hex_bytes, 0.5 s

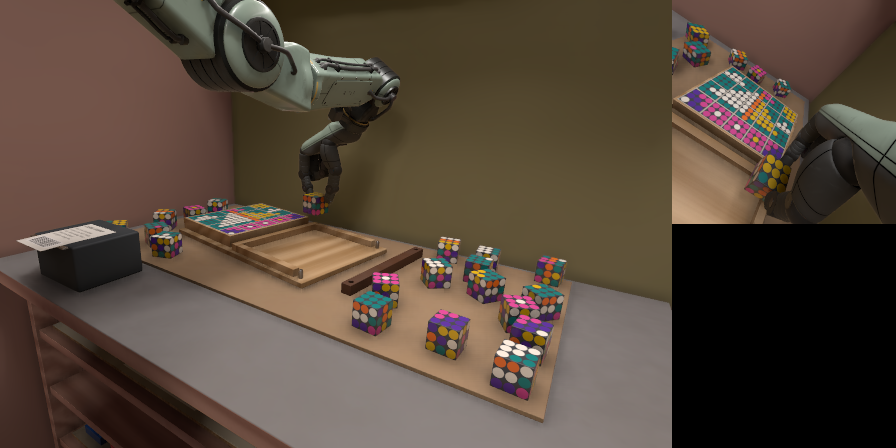R -29 187 865, 0 100 -1, -73 1 68, 20, tips 20 29 148, 20 83 150, 8 54 76, -14 51 67. Base. Camera 296, 1 28 96, 100 -4 0

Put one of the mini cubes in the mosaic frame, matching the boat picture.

7FD82B81D7FC7FF7CDF58800800800800800800800800800800800800800800800
